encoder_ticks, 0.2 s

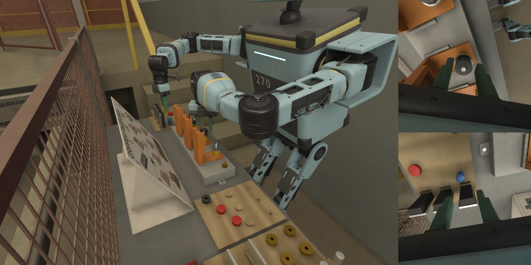R joints 109 58 -101 103 91 -83 44, 470 -324 115, -1 0 -100, -1 100 0, 42. L joints 94 6 -87 98 80 -94 147, 376 -52 97, -1 1 -100, -81 58 1, 38. Torso joints 483. Base. Camera 683 643 546, -32 -79 -52, -92 40 -4
3292,2706,903,3217,3081,1109,2548,42,3122,2112,1055,3168,2955,983,3716,38,483,0,0,2048

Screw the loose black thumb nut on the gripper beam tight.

3293,2706,903,3218,3081,1109,2548,42,3108,2112,1070,3169,2944,970,3906,0,483,0,0,2048
